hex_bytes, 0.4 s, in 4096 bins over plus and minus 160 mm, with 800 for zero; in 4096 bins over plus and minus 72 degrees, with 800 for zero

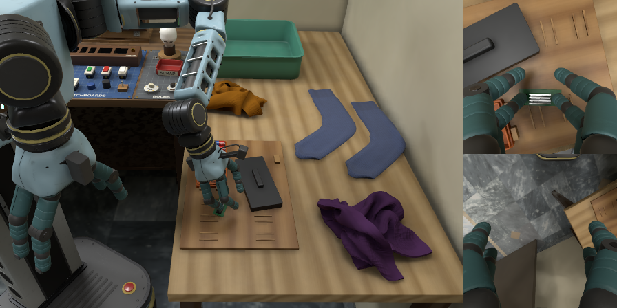R -190 397 331, 0 100 0, 50 0 87, 112, tips 19 -66 131, 19 66 131, -19 66 131, -19 -66 131. L 14 648 608, 41 90 -10, -24 0 -97, 33, tips 19 25 131, 19 -25 131, -19 -24 131, -19 24 131. Base. Camera 691, 2 65 76, 100 -3 0

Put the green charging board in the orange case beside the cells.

8008008008008008000008008008008008008008008008008008008007F57F6814800800800B798007DB80180081A8008008218008007D9800800800800
